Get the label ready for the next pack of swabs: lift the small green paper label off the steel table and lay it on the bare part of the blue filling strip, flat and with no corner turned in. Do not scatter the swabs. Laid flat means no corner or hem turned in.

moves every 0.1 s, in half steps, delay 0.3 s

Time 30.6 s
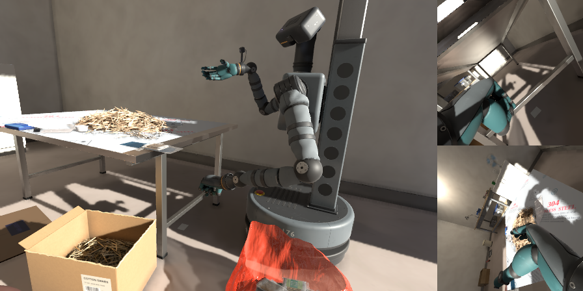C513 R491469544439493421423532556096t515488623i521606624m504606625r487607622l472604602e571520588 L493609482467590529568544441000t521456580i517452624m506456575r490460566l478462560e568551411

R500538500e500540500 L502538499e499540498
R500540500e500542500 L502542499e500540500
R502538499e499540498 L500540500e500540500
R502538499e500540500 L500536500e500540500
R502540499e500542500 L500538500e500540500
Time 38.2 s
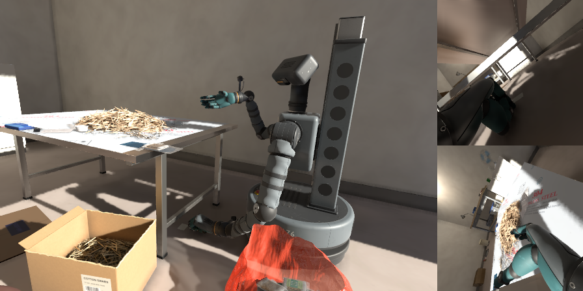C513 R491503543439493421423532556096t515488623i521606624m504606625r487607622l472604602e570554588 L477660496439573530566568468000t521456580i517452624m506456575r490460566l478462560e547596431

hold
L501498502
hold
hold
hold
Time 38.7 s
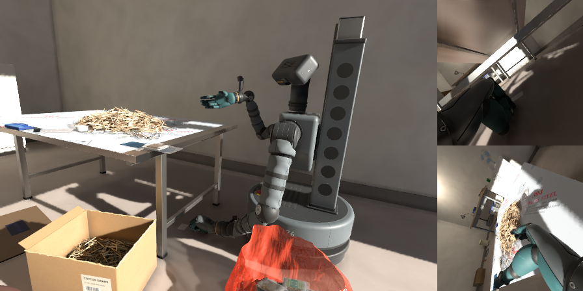C513 R491503544439493421423532556096t515488623i521606624m504606625r487607622l472604602e570554588 L478660495440574530566567467000t521456580i517452624m506456575r490460566l478462560e547596431

L495496503501500502500
L490492507503500505500
L481492511503500508500
L472494515504500509500
L467496519504500509500
L468500518504500509500
L473502514
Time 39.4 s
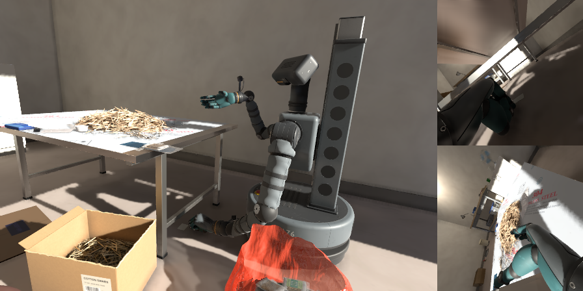C513 R491503543439493421423532556096t515488623i521606624m504606625r487607622l472604602e570554588 L475658497437571531564571469000t521456580i517452624m506456575r490460566l478462560e544596435

L480504510
L487506507501500502500
L493506505
L497504500
L500504500
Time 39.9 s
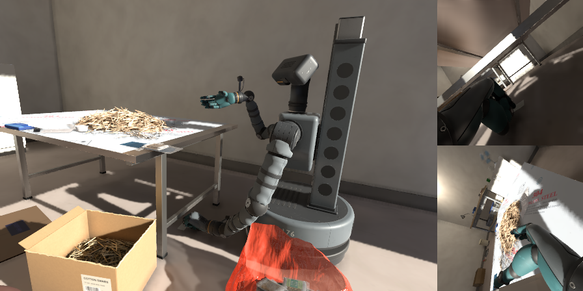C513 R491503544439493421423532556096t515488623i521606624m504606625r487607622l472604602e570554588 L467659501433566533560575471000t521456580i517452624m506456575r490460566l478462560e539596444

hold
hold
R502500499
hold
hold
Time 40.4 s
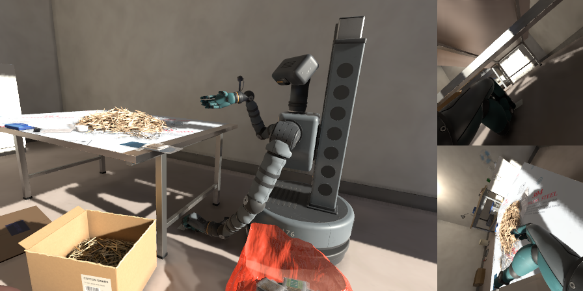C513 R492503543439493421423532556096t515488623i521606624m504606625r487607622l472604602e570554588 L467660502433566533559575471000t521456580i517452625m506456575r490460566l478462560e538596446

L502502499497500495500
L502500499495500489500
L502500499495500489500
L502502499496500491500
L502502499
L502502499498500497500
Li501504499
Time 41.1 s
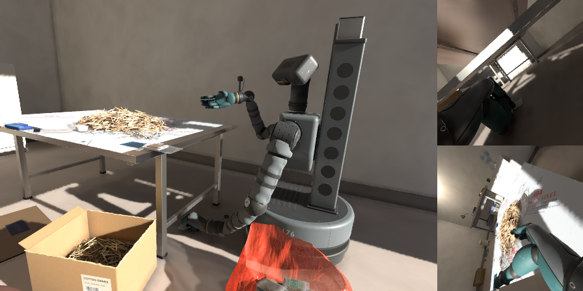C513 R492503543439493421423532556096t515488623i521606624m504606625r487607622l472604602e570555588 L467660502437571531564570468000t521456580i517450625m506456575r490460566l478462560e539596441

hold
hold
L507502495i501505498
L514502492
L524502485i500506498
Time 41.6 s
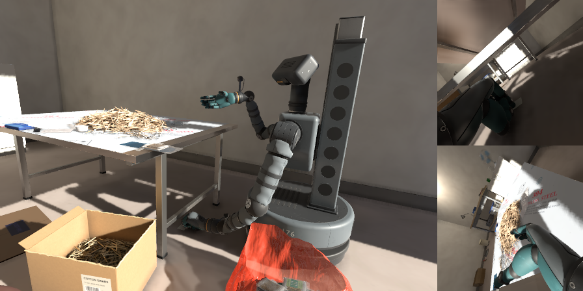C513 R492503543439493421423532556096t515488623i521606624m504606625r487607622l472604602e570555588 L467660502439573530566568468000t521456580i517450625m506456575r490460566l478462560e540596440

L532502480499500496500i500506498e531502471
L539502472495500489500i501507498
L544502469492500486500
L547502466492500481500i501507497
L547502466489500478500
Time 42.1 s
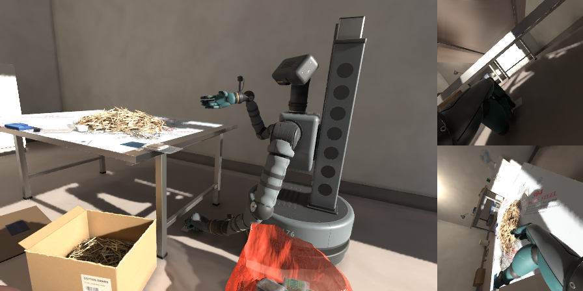C513 R492503543439493421423532556096t515488623i521606624m504606625r487607622l472604602e570554588 L474660497441576529568565467000t521456580i517450625m506456575r490460566l478462560e546596433

L547502466489500478500
L547502466489500478500i501505498
L544502469489502481500i501505498
L539502472491502484500i501505498
L531502478493500487500
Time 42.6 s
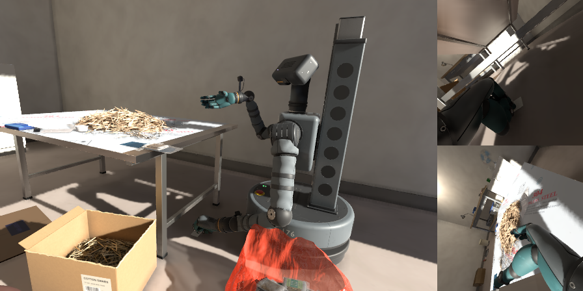C513 R492503543439493421423532556096t515488623i521606624m504606625r487607622l472604602e570555588 L486660488456587522579549462000t521456580i518454624m506456575r490460566l478462560e559594422

L523502484495500489500
L516502491497500492500i500502499
hold
L503494498498500497500i500501500
L502482499
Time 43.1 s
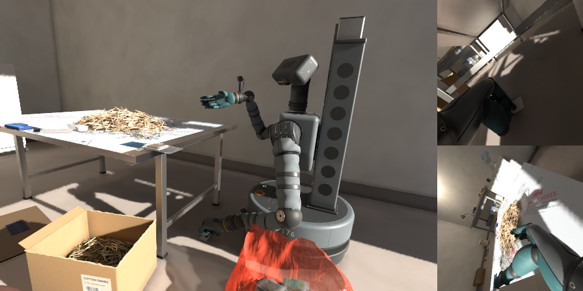C513 R492503543439493421423532556096t515488623i521606624m504606625r487607622l472604602e570555588 L494660483466593517583538459000t521457580i518456623m506456575r490460566l478462560e561591416

L497472500498498497500i500499500
L498470501497498492500i500498501
L498476501498500494500
L500484500498502497500
L500490500i499498501
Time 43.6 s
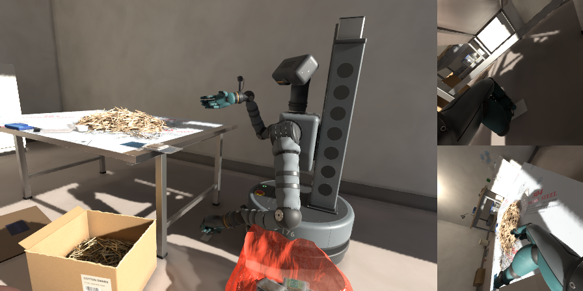C513 R492503543439493421423532556096t515488623i521606624m504606625r487607622l472604602e570555588 L494656483469594515584534459000t521457581i518456623m506456575r490460566l478462560e559590413

L500494500499500498500i499498501
hold
hold
hold
L500498500497510502500
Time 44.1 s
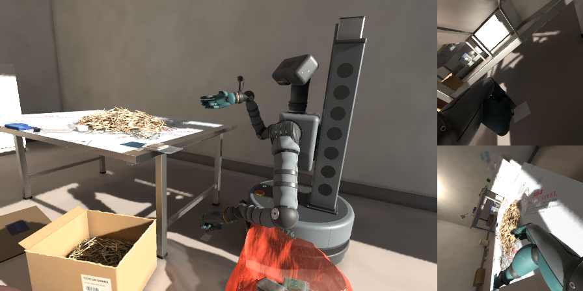C513 R492503543439493421423532556096t515488623i521606624m504606625r487607622l472604602e570554588 L494652483472595514585531458000t521456580i517453624m506456575r490460566l478462560e555588410

L500494500493520505500
L500492500492530506500
L500490500489538505500
L500490500487544507500
L500490503486546508500
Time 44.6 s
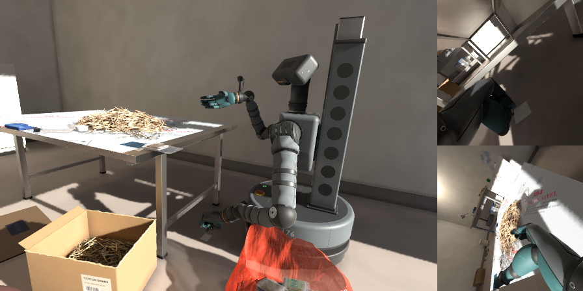C513 R492503543439493421423532556096t515488623i521606624m504606625r487607622l472604602e570554588 L494652483472595514580531448000t521456580i517452624m506456575r490460566l478462560e553586409

L501492502486546508500
L501492502486548508500
L501492502486548508500
L501494502486548508500
L501496502486548508500
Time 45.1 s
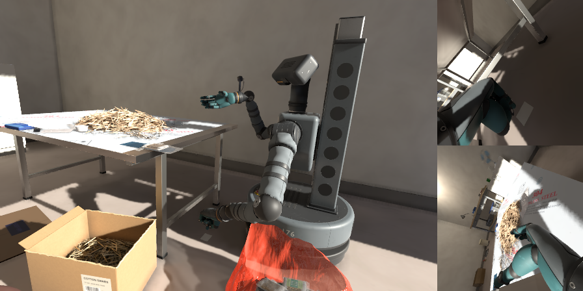C513 R491503543439493421423532556096t515488623i521606624m504606625r487607622l472604602e570555588 L494649484471595513544526414000t521456580i517452624m506456575r490460566l478462560e536575402

L500496500486546508500
L501496502487546507500
L501498502487546507500
L500500500486544508500
L502500499486544508500
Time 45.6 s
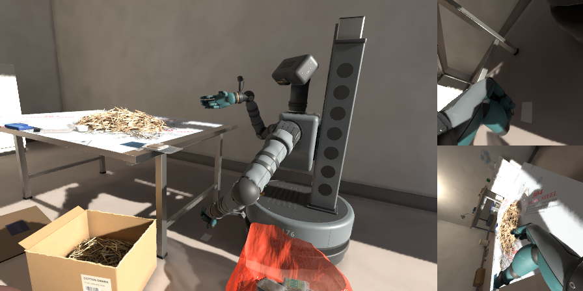C513 R491503543439493421423532556096t515488623i521606624m504606625r487607622l472604602e570554588 L495648484470594514500515401000t521456580i517452624m506456575r490460566l478462560e519563405

L502500499487538507500
L500502500489532505500
L499502498492522503500
L500500500497514502500
L502500499498508501500
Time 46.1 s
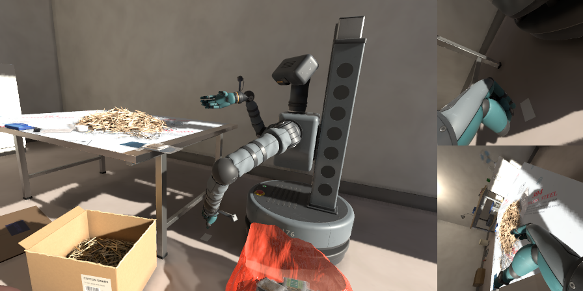C513 R491503543439493421423532556096t515488623i521606624m504606625r487607622l472604602e570554588 L495648484469594515463503407000t521456580i517452624m506456575r490460566l478462560e505552414

hold
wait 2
Lt500500502i500497501
Lt499501515i498484504
Lt497516537i497464504
Lt495544540i498455500
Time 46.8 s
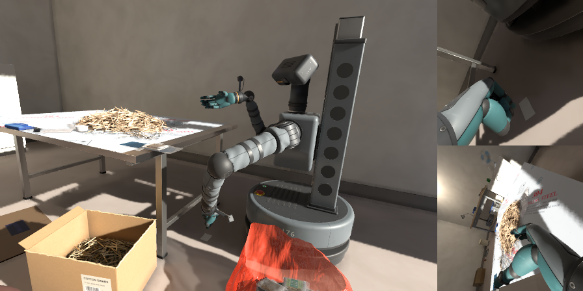C513 R491503543439493421423532556096t515488623i521606624m504606625r487607622l472604602e570554588 L495649484469594515457500410000t521456580i517452624m506456575r490460566l478462560e504551416

Lt496549525i500460495l501499500
Lt497538506
Lt499518498
Lt499507498
Lt500503499
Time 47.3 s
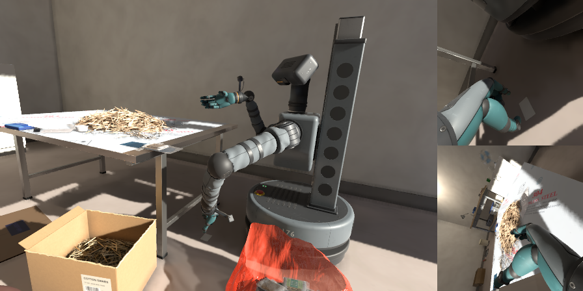C513 R491503543439493421423532556096t515488623i521606624m504606625r487607622l472604602e570554588 L495648484469594515457501410056t516500625i515402626m506456575r490460566l478461560e504551416

hold
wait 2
L500502500t500493501i500501500
L500506500t500487501i500507500
L501510502t500484501i500509500
L501512502t500486500i500508499
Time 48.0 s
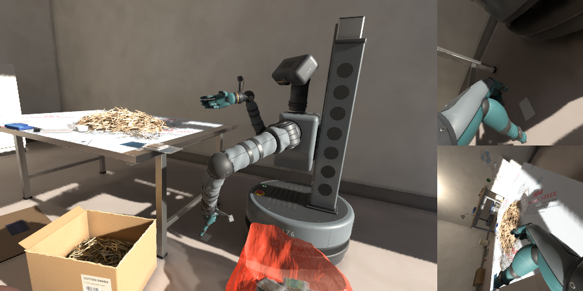C513 R491503543439493421423532556096t515488623i521606624m504606625r487607622l472604602e570554588 L495649484469594515457501410070t515512623i515399625m506456575r490460566l479461560e504551416

L500512500t500487500i500509499
L500512500t500494500i500510500
L502514499t500496500i500505500
L500514500i500502500
L500514500t500493500i500505500m500500498r500500499l500500499
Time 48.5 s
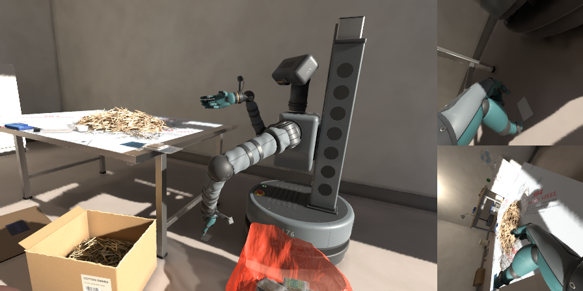C513 R491503543439493421423532556096t515488623i521606624m504606625r487607622l472604602e570554588 L495652484469594515457501410040t515490624i515414625m506456575r490460566l479461560e504554417

L500512500t500501500i500501500m500501500r500501500l501500500
L500510500t500496500i500506500m500500499r500500499
L500510500t500502500i500499500m500500501r500500501l500500501
L500508500
L500506500
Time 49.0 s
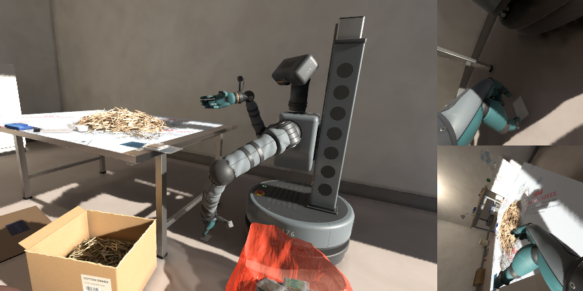C513 R491503543439493421423532556096t515488623i521606624m504606625r487607622l472604602e570554588 L495656484469594515457501410033t515486624i515420625m506457574r490460566l479461559e505557418

L500504500
L500502500
hold
L500500500
hold
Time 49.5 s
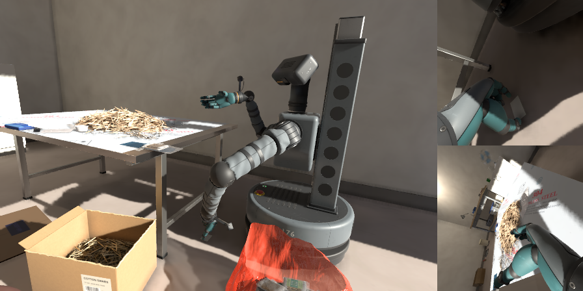C513 R491503543439493421423532556096t515488623i521606624m504606625r487607622l472604602e570554588 L495658484469594515457501410034t515487624i515420625m506456574r490460566l478461560e506559418

hold
L500502500498500501500
L499506498497500502500
L499508498
L499508498
hold
L499504498
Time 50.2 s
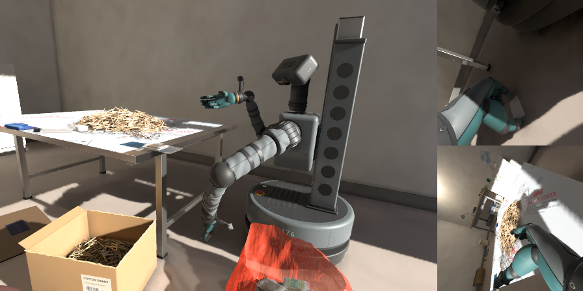C513 R491503543439493421423532556096t515488623i521606624m504606625r487607622l472604602e570554588 L494659484468594514457499410034t515487624i515420625m506456574r490460566l478461560e506560419

Li500499500
hold
Li500498500
hold
Lt500497500i500502500
L500504497500500500500t500491500i500508500
L499504496502500499500t500498500i500502500
Lt501494500i501505500m500500499r500500499l501500499
Lt501489499i501509499m500500497r500500497l501500497
Lt501488498i501511498
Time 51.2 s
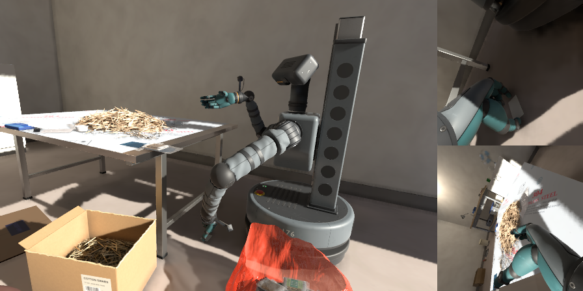C513 R492503543439493421423532556096t515488623i521606624m504606625r487607622l472604602e570555588 L494659484469594515457500410032t515486624i515421625m506456574r490460566l478461560e506560419

L500502500t502488498i501511498m500500497r500500497l501500497
Lt502491499i501508499m500500497r500500497l501500497
Lt501493499i500506499m500500497r500500497
Lt501494499i500505499m500500497r500500497l500500498
Lt501494499i500505499m500500497r500500497l500500498
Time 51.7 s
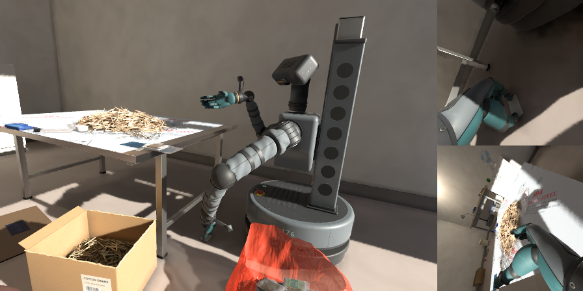C513 R491503543439493421423532556096t515488623i521606624m504606625r487607622l472604602e570555588 L494659484469594515457500410015t515474623i516433624m506456571r490460563l479461557e506560419

Li500503500m500500497l500500498
Lt500509503i499492503m500500506r500500504l500500504
Lt500512503l500500504
Lt500513503i499492502r500500504l500500504
Lt500510502i499495501m500500502r500500502
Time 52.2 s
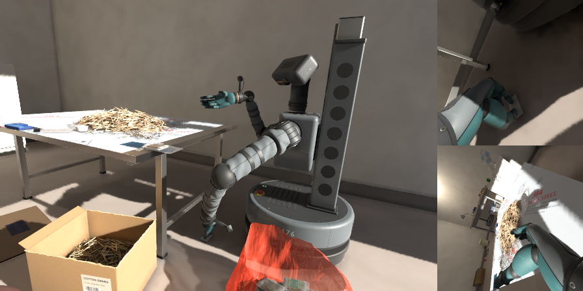C513 R491503543439493421423532556096t515488623i521606624m504606625r487607622l472604602e570554588 L494659483469594515457500410003t515467622i516441623m506456566r490460559l479461553e506560419

L500500500i499496500m500500502r500500502l500500502
hold
Lt501504500i500501500r500499502
hold
Lt502501500
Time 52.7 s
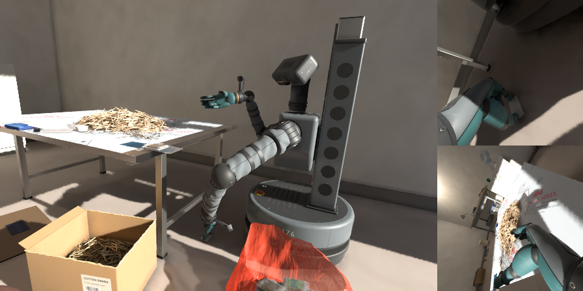C513 R491503543439493421423532556096t515488623i521606624m504606625r487607622l472604602e570554588 L495659484469594515456500410020t514478625i515430625m506457574r490460565l478461559e506560419

Lt501494500i500504500
L500502497498500501500t501493500i500506500
L502502499498498501500t501492499
Li500505499r500500499
Lt501490498i501510498m500500498r500500498l501500499
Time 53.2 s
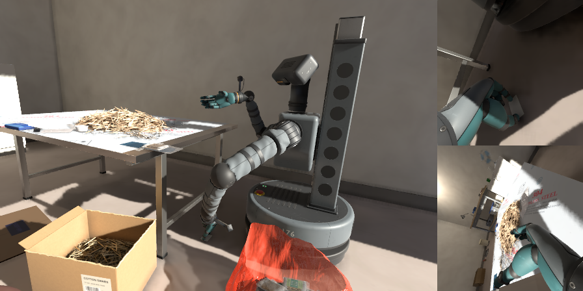C513 R492503543439493421423532556096t515488623i521606624m504606625r487607622l472604602e570554588 L494659484469594515457500410016t514476625i515433626m506457574r490459566l478461559e506560419

Lt501488497i502513496m500500497r500500497l501500497
Lm500500497r500500497
Lt499505501i499495501m500500502r500500502l500500502
Lm500500502r500500502l500500502
Lm500500502
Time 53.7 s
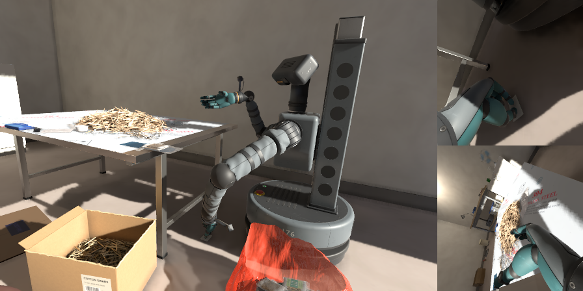C513 R491503543439493421423532556096t515488623i521606624m504606625r487607622l472604602e570554588 L494659484469594514457499409000t516462623i516445623m506457572r490459564l479461557e506560419

Lt500504501i499495501m500500501r500500501l500500501
L500498500i499495502
L500494500
L500488500502500499500i499497501
L500490500t500499500i500500499
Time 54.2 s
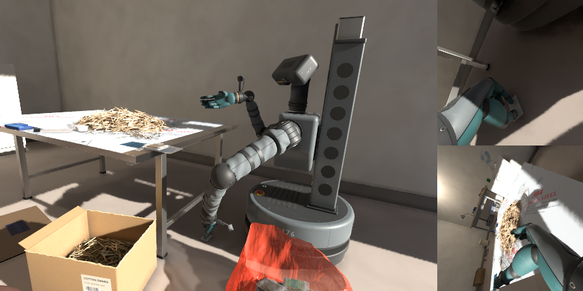C513 R491503543439493421423532556096t515488623i521606624m504606625r487607622l472604602e570554588 L494659484469594514457499410007t515469624i515438625m506457574r491460566l479461559e506560419

Li500501499
L500498500i500501500
Li500501500
Lt500503500i500498500
L500496500503500508500t500509500i500492500
L503492500507500517500t500514500i500487500
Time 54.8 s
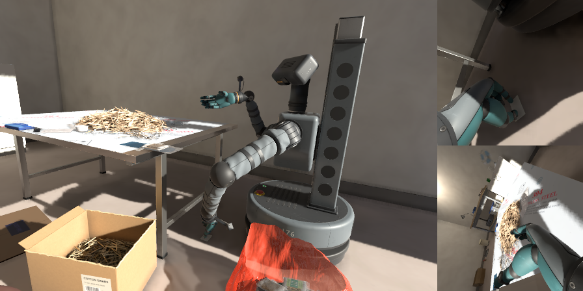C513 R491503543439493421423532556096t515488623i521606624m504606625r487607622l472604602e570554588 L495657484469594515457500410007t515469624i515437626m506457574r491460566l479461560e506559418

L504494499512502523500t501513500i500487500
L504496499514502527500
L504500499513500528500t500504500
L503502498513500528500
L503504498514500530500
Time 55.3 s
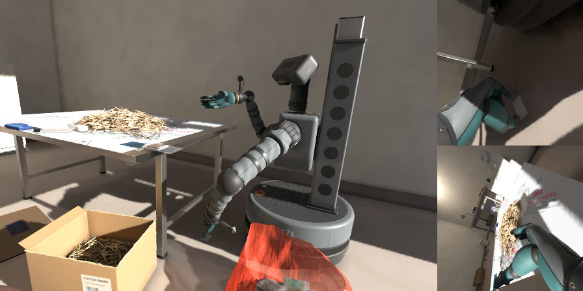C513 R492503543439493421423532556096t515488623i521606624m504606625r487607622l472604602e570554588 L495656484458588521457501410029t515483624i515423626m506457574r491460566l479461560e511562412

L503508498514498530500
L502510496513498528500
L501510494510498525500
L501510494508498519500
L500508497507500513500e529518509
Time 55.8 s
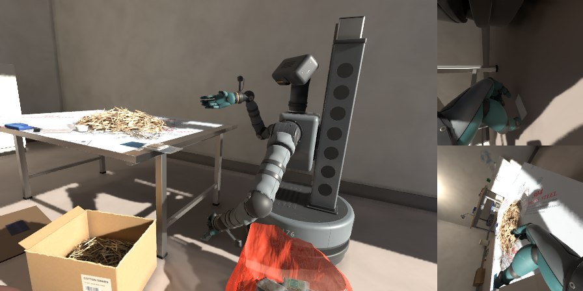C513 R492503543439493421423532556096t515488623i521606624m504606625r487607622l472604602e570554588 L495657484435569532457500410032t515486624i515421626m506457574r491460566l479461560e537578405

L500504500503500508500e511508505
Le504504502
hold
hold
hold
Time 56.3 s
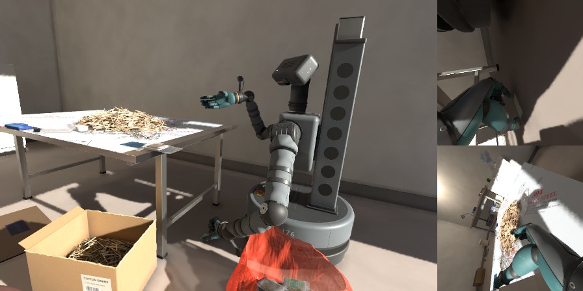C513 R491503543439493421423532556096t515488623i521606624m504606625r487607622l472604602e570555588 L495658483428560534457500410032t515486624i515421626m506457574r491460566l479461560e546583406

hold
hold
L501498502
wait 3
L499502498498502501500
L499506498
L500506500498502501500
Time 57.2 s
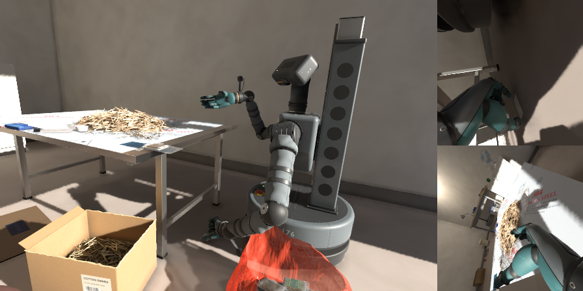C513 R491503543439493421423532556096t515488623i521606624m504606625r487607622l472604602e570555588 L495658484428560534457500410032t515486624i515421626m506457574r491460566l479461560e546583406

L500506500
hold
L498502501
hold
Li500499500
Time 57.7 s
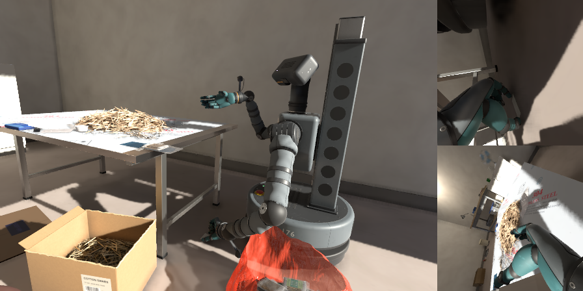C513 R491503543439493421423532556096t515488623i521606624m504606625r487607622l472604602e570555588 L495660483428560535456499410032t515486624i515421625m506457574r491460566l479461560e545583407

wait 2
L500502500504500502500
L502502499507500503500
L502502499506500501500i500499500
hold
Lt502500500
hold
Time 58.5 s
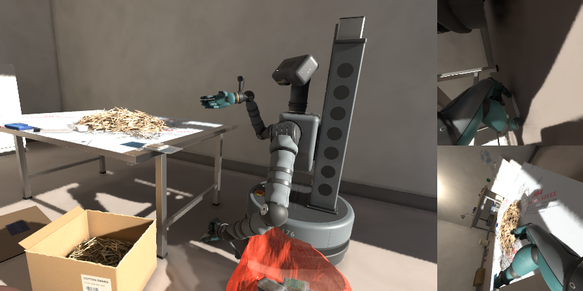C513 R492503543439493421423532556096t515488623i521606624m504606625r487607622l472604602e570555588 L495660484427558536456501410032t514486624i515421625m506457574r491460566l479461560e546585408

Lt503500500i500501500
hold
Lt502497500i500503500
L500500500498500501500t502491500i500508500
Lt502488500i500512500
L500502500t501492500i500504500
Li501505499m500500499r500500499l500500499
Lt502492498i502510498m500500497r500500497l500500498
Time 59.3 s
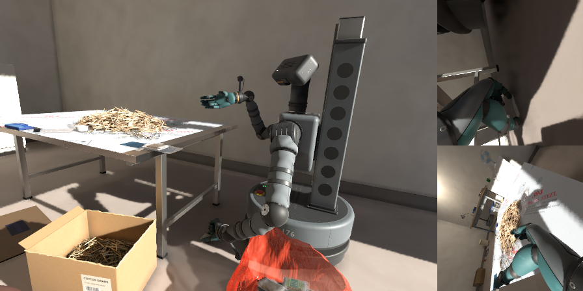C513 R492503543439493421423532556096t515488623i521606624m504606625r487607622l472604602e570555588 L495660484427558536456501410026t514482624i515425626m506457574r491460566l479461560e547585408

Lt502489498i502513498l501500497
Li501511498m500500497r500500497
Lt501493499i501509498m500500497r499500497l501499497
Lt501495499i501508498m500500497
Lt501500500i500501500m500500497r500500497l500500498
